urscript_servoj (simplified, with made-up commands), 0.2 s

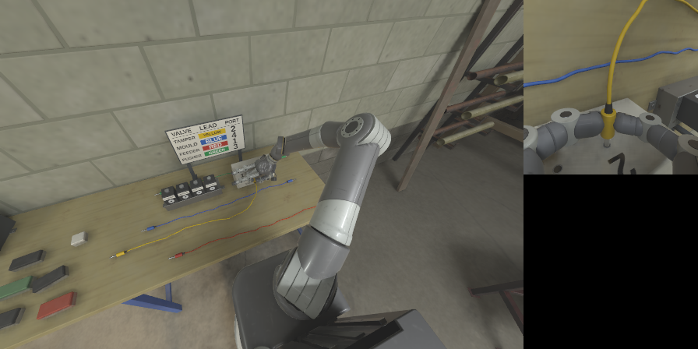R joints 54 56 46 101 -19 48 -120, 609 -37 72, 10 55 -83, -4 84 54, 8, tips 0 -19 155, 30 126 156, 0 12 159, -30 126 156. Torso joints 827. Base. Camera 13 130 833, 62 -23 -75, -34 -94 0
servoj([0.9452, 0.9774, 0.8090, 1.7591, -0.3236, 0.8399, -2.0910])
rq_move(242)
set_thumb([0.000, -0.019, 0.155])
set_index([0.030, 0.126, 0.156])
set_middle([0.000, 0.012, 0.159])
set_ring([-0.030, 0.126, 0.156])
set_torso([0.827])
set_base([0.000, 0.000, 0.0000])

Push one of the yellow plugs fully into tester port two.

servoj([0.9147, 0.9951, 0.8019, 1.7068, -0.3318, 0.8647, -2.0896])
rq_move(255)
set_thumb([0.000, -0.005, 0.148])
set_middle([0.000, -0.012, 0.143])
